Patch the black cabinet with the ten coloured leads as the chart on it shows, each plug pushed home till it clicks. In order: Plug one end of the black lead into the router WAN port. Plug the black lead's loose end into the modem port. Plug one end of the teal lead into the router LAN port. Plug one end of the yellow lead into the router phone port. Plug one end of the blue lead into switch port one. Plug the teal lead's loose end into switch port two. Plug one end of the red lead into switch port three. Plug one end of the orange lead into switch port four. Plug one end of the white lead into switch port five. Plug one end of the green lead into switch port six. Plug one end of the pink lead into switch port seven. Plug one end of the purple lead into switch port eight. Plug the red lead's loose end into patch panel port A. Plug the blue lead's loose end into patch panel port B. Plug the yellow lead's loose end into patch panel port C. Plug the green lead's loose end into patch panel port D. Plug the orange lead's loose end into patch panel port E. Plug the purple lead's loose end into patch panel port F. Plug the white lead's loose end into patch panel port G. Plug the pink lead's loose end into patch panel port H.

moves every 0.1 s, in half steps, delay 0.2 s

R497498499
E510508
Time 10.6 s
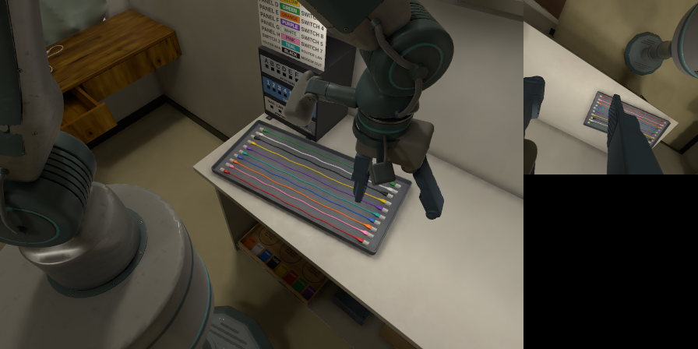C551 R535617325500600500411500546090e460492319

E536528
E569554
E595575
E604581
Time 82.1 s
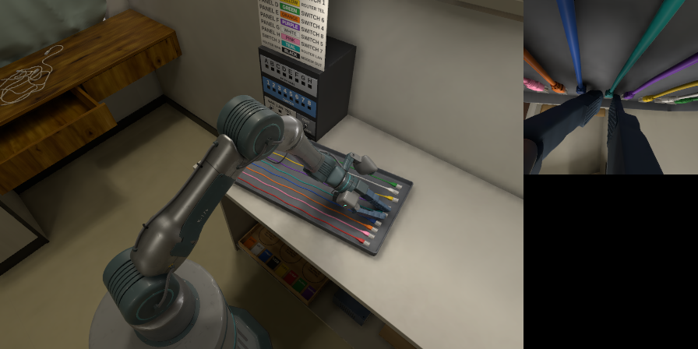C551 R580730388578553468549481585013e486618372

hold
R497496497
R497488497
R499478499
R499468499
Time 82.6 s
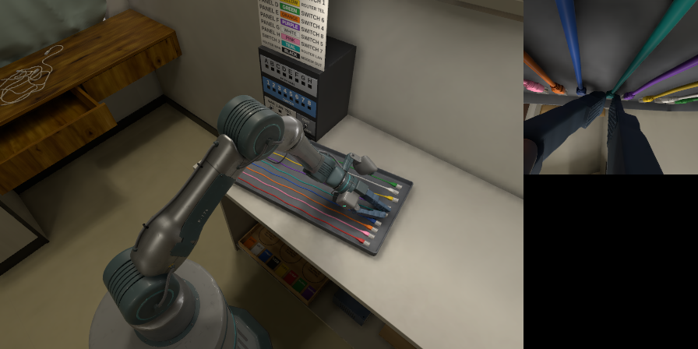C551 R580730388578553468548480585009e486618372

R499472499
R499484499
hold
hold
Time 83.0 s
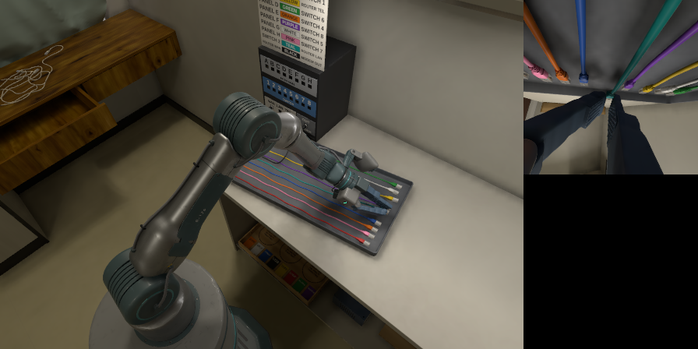C551 R580725388578553468548480585009e485614371

R518486487
R539478473
R554482463499504501500
R558494464
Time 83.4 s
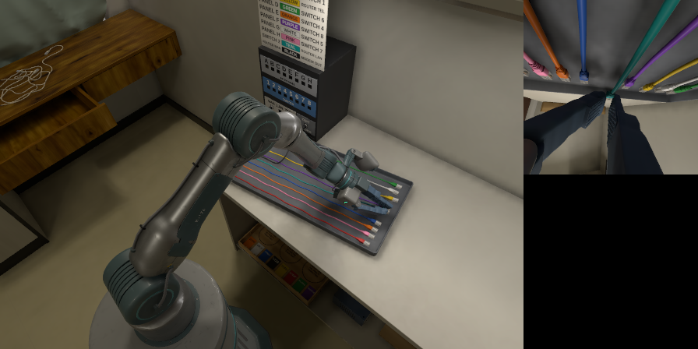C551 R581724387578553468549481585009e485614370

R551500469501504499500
R539502473503504497500
R525506482
R515510489498500499509
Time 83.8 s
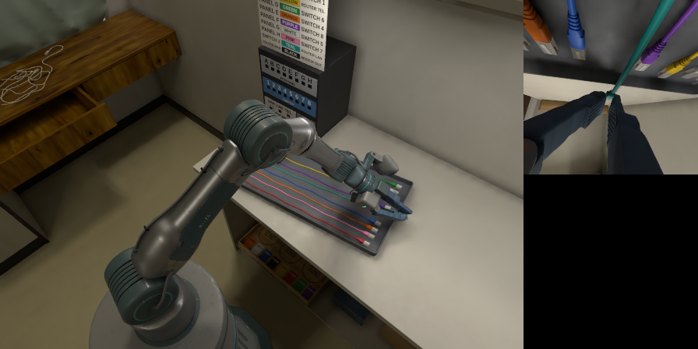C551 R593723380577554466551481584009e491616365

R507508495
hold
R497496500500500500500
R496496499500500503500
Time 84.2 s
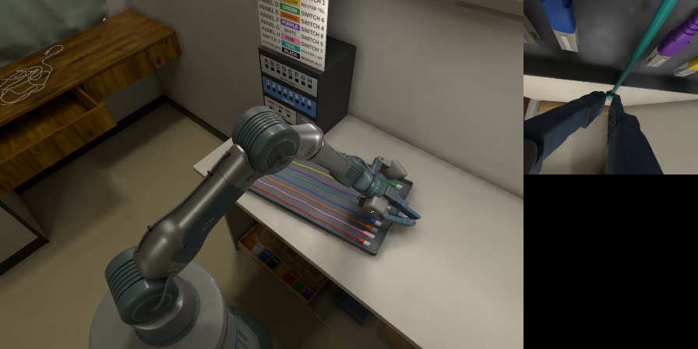C551 R598725377577553465552481583014e494619364

R494500500498504511500
R493504502495508520500
R490508505497508527500
R490510504500506528500
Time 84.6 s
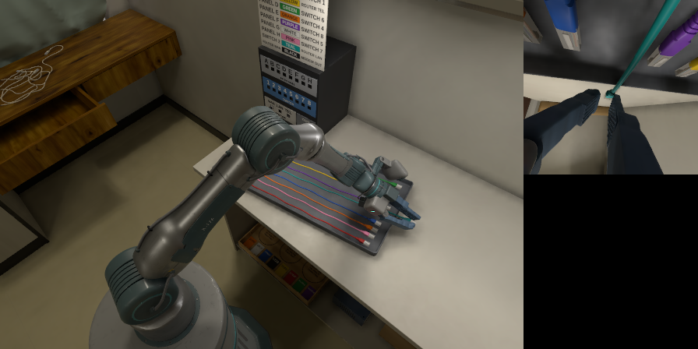C551 R597725377575556464553483583019e494619364

R490508504503504530500
R490510504506502532500
R489508506511498532500
R489508506513496530500
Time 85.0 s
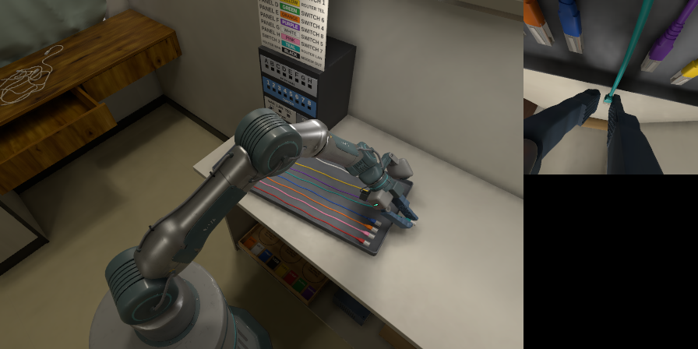C551 R596728378560569460559495580019e495621364

R490506507516494531500
R490508507517494530500
R490508510519492528500
R490506509521490524500
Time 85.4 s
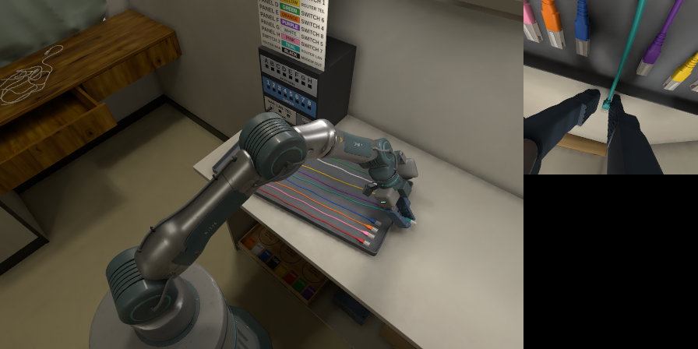C551 R594730379543584468558501582019e497621360

R493502504515492516500
R497498502
R497498502
hold
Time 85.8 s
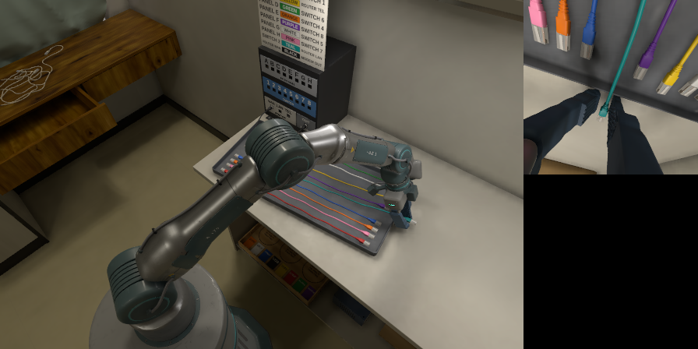C551 R593732381530594482553500585019e500621356

hold
hold
R494498499497502495500
R492500498495504491481
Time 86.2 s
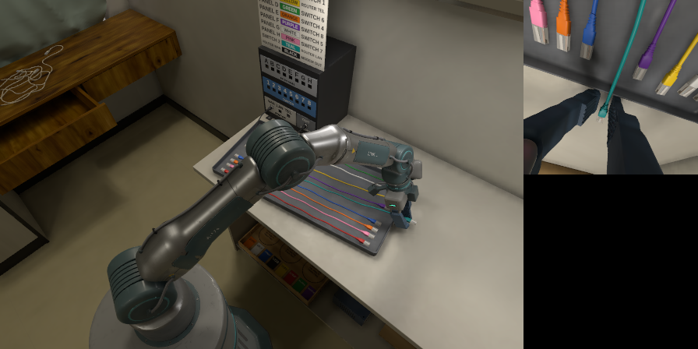C551 R593732381529594482552500585019e500621356

hold
hold
hold
R497494499
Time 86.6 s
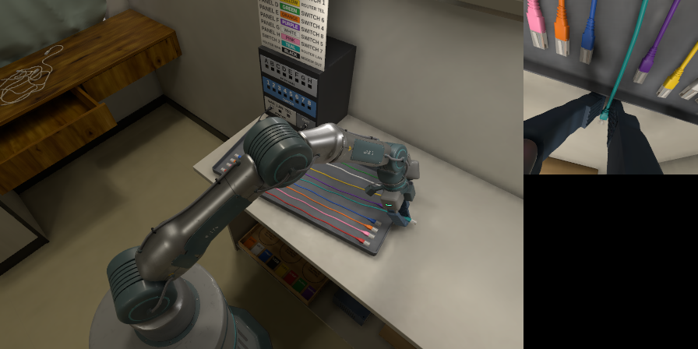C551 R592732381532592479554500584010e499621357

R496474500
R494450502
R492430503
R491418504499500498500
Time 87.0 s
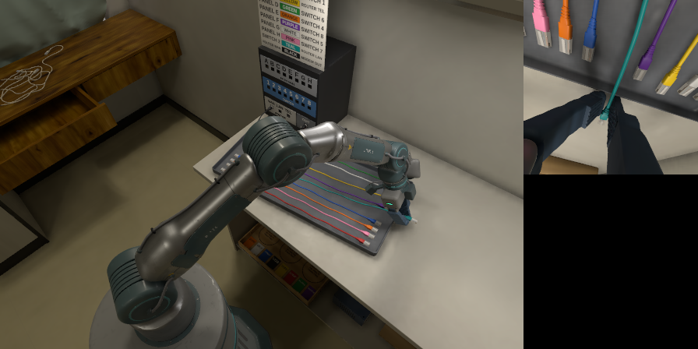C551 R592729381532592479554500584010e499620357

R482406509500498496500
R469398515500494496500
R461394520500494496500
R459394521500494496500
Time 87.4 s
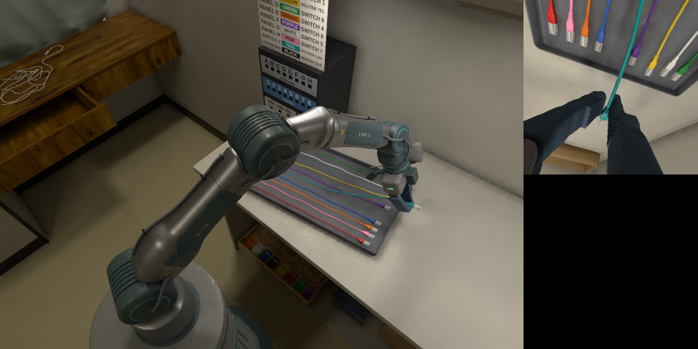C551 R590712383535592480553499585010e493611355

R457396521500494496500
R456398524501492495500
R452400525501492495500
R452400525501492493500
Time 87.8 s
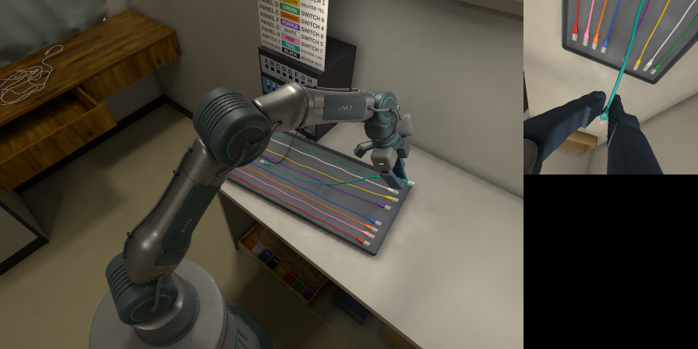C551 R581690387539590482548497588010e481598352

R452400524501492493500
R450400525503492494500
R448400520503492494500
R446402516503492492500
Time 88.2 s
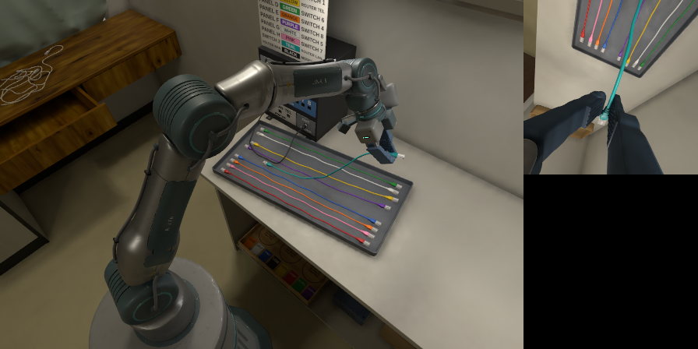C551 R571669393545588485542493590010e468588349

R445402511503492492500
R443404510505492491500
R440404509505490491500
R435406508505490491500
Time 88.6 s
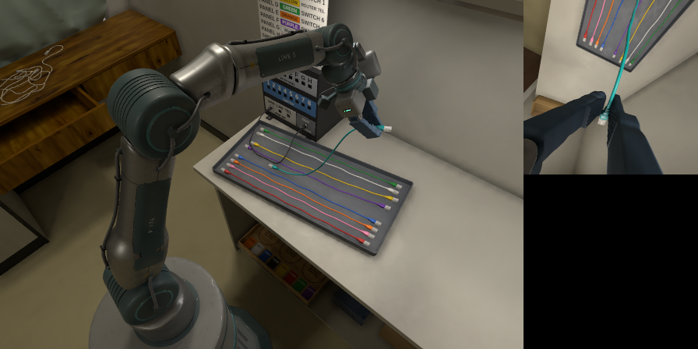C551 R560648397551585490536489593010e455581343

R433410508505490491500
R429414507504490494500
R424418507504488494500
R419422508504488494500
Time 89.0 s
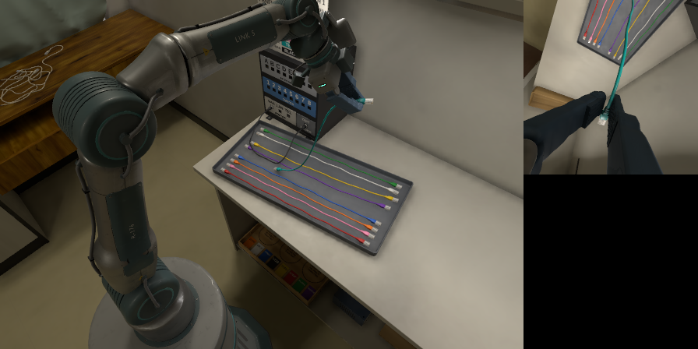C551 R547629399557582497528483595010e442575335

R410432508502486495500
R405442510502484495500
R402452509501482496500
R397456508501480496500
